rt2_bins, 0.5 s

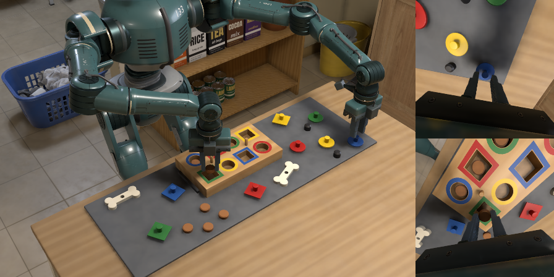R 486 -88 75, 0 0 -100, 57 82 0, 26. L 610 374 58, 0 0 -100, 0 100 0, 27. Base. Camera 1353 -683 1073, -63 43 -65, 57 82 -2

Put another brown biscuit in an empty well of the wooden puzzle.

0 128 128 123 128 128 128 202 128 128 128 128 128 128 194 128 128 128
